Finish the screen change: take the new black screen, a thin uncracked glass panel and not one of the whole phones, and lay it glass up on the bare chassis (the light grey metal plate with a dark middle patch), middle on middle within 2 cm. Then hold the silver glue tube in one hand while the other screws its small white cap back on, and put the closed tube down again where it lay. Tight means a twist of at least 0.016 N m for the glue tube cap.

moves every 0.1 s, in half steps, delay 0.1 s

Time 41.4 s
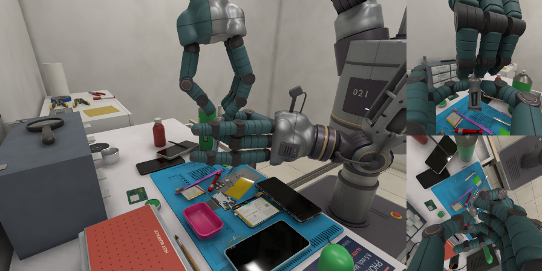C523 R511538382512599504598488515020t500475732i537523734m500523735r463523734e558411467 L510551382406491532532497595026t500530708i537361726m500476710r463375732e626452345

R504498501497406500500
R504498501497424500500
R503498503500462500500
R503496503500490500500
hold
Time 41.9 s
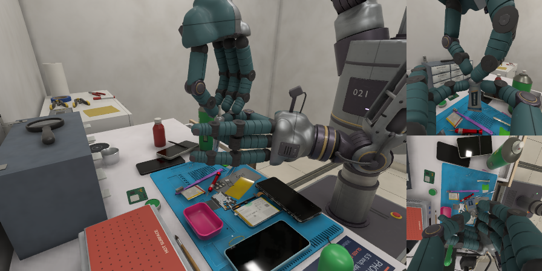C523 R511538382509599508573488567020t500475732i537523734m500523735r463523734e558413466 L510551382406491532532497595026t500530708i537361726m500476710r463375732e626452345

R501496501
Rt500503500i500498500m500496499r500498500
Rt500505500i500496500m500494499r500496500
Rt500505500i500496500m500494500r500496500
Rt500505500i500496500m500495500r500496500
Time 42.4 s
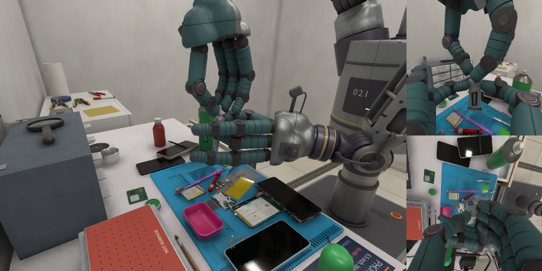C523 R511538382509599508573488567011t500479732i537520734m500518734r463520734e558413466 L510551382406491532532497595026t500530708i537361726m500476710r463375732e626452345

Rt500505500i500496500m500495500r500496500
Rt500501500i500496500m500495500r500496500
Rt500499500i500495500m500500499r500495500
Ri500495500m500500499r500495500
Ri500495500r500495500
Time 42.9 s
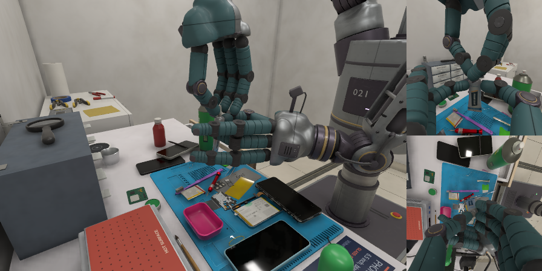C523 R511538382509599508573488567008t500480732i537513734m500516735r463513734e558413466 L510551382406491532532497595026t500530708i537361726m500476710r463375732e626452345

Rt500502499i500501500r500501500
Rt500504498i500500499m500498499r500500499
Rt500507498i500499499m500497499r500499499
Rt500507498m500496499
Rt500506498
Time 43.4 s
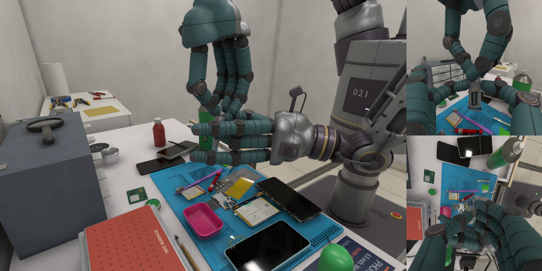C523 R511538382509599508573488567005t500482731i537511734m500516735r463511734e558413466 L510551382406491532532498595026t500530708i537361726m500476710r463375732e626452345

Ri500499500m500495498r500499500 L501496501
Ri500499500m500494498r500499500
hold
Rt500505498
hold
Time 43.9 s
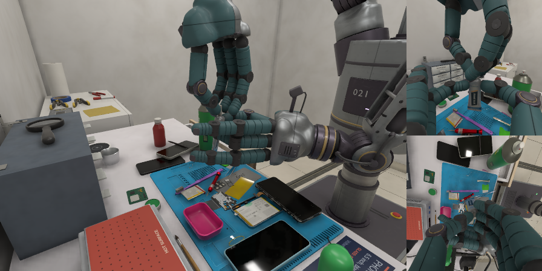C523 R511538382509599508573488567005t500483731i537510733m500516735r463509733e558413466 L510551382406491532532498595026t500530708i537361726m500476710r463375732e626452345

Ri500499500r500499500
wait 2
R503496503500546500500m500494498
R501496504500592500500
R500496508500614500500
R501496507500612500500
R504496507500612500500
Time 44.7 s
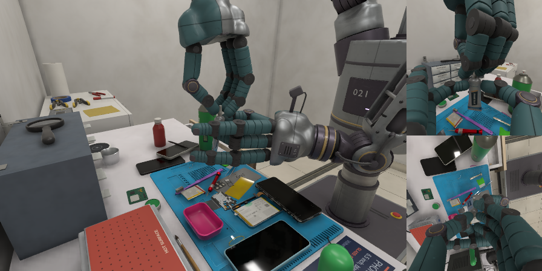C523 R511538383512599502598488513005t500483731i537509733m500516735r463509733e559408469 L510551382406491532532498595026t500530708i537361726m500476710r463375732e626452345

R504496504500612500500
R504496504499610501500
R504494504499608499500
R506494506499608499500
R506496503500606500500
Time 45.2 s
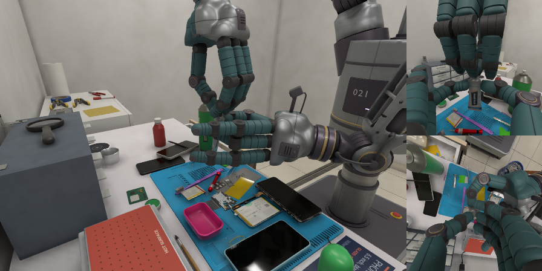C523 R511538383508599491565488425005t500483731i537509733m500516735r463509733e564396471 L510551382406491532532497595026t500530708i537361726m500476710r463375732e626452345

R507496501500604500500
R508494500500604500500
R507496501501604499500
R507496499501604499500
R506496497500604500500
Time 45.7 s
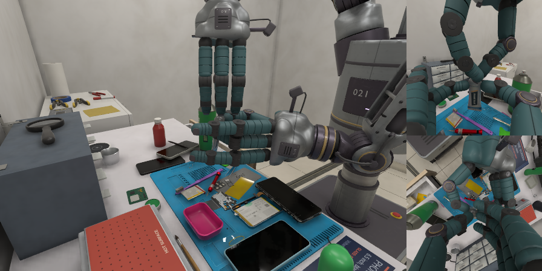C523 R512538383498599488476488404005t500483731i537509733m500516735r463509733e575386463 L510551382406491532532498595026t500530708i537361726m500476710r463375732e626452345

R507496499501606501500
R506496500503608500500
R506496497503610500500
R503498497503610500500
R504498496501612501500t500504499m500493498
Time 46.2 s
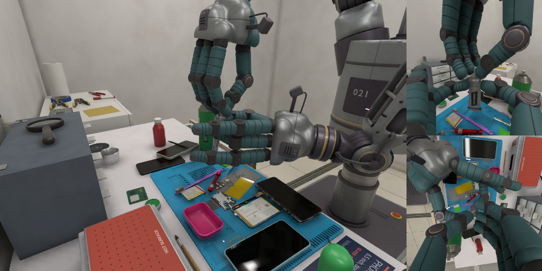C523 R512538383490599495407489465005t500483731i537509733m500516735r463509733e590385446 L510551382406491532532498595026t500530708i537361726m500476710r463375732e626452345

R503498497501614501500
R503496497501614501500
R500498497501614501500
R499498499501614501500m500493497
R497498500500614500500t500505498
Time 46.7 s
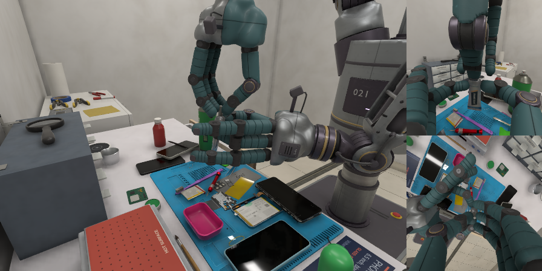C523 R512538382491599507422489561004t500483732i537509733m500516735r463509733e600394429 L510551382406491532532498595026t500530708i537361726m500476710r463375732e626452345

R497498503500616500500
R497498503500616500500
R497498503500614500500
R497498506500612500500
R497498506500602500500
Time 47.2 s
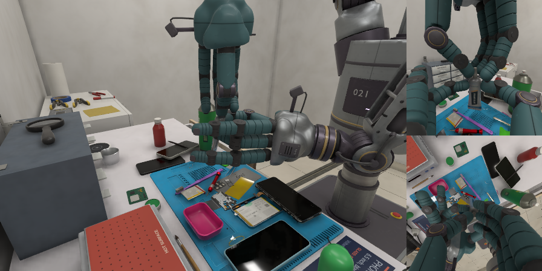C523 R511538382502599512513488598004t500483732i537509733m500516735r463509733e600406421 L510551382406491532532497595026t500530708i537361726m500476710r463375732e626452345

R499498504500588500500
R500498506500578500500
R500498506500574500500
R500498506500560500500
R500496506500542500500
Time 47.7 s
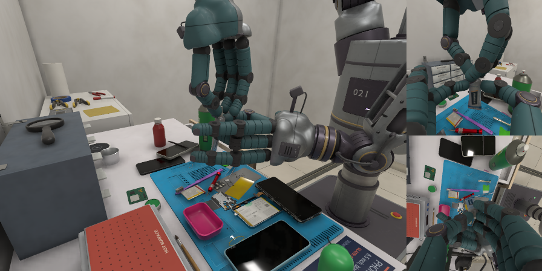C523 R511538382510599507578488562005t500483732i537509733m500516735r463509733e598410420 L510551382406491532532497595026t500530707i537361726m500476710r463375732e626452345

R501498504500532500500e501526487
R501498507500530500500e518546467
R503500506500528500500e534572449
R501498501501518501500e525564460
hold
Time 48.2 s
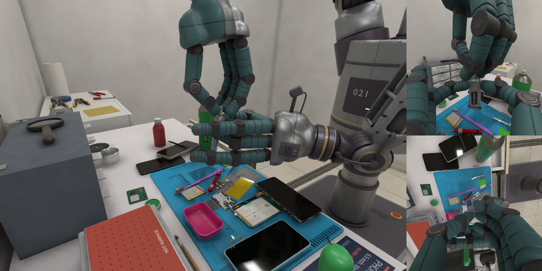C523 R511538383511599504592488537005t500483732i537509733m500516735r463509733e604419413 L510551382406491532532497595026t500530707i537361726m500476710r463375732e626452345

hold
R501496504
hold
R503498506500504500500e497526492
R501500507500512500500e508560474
